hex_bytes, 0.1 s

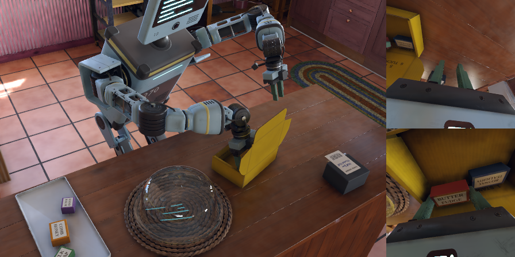R 254 1039 1092, 26 94 -22, 67 -2 74, 79. L 397 911 1369, 26 94 -23, 68 -1 73, 30. Base. Camera 1104, 3 63 78, 100 -5 0

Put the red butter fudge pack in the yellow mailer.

82F7FE88580080080049E800800800800800800BA3800800800
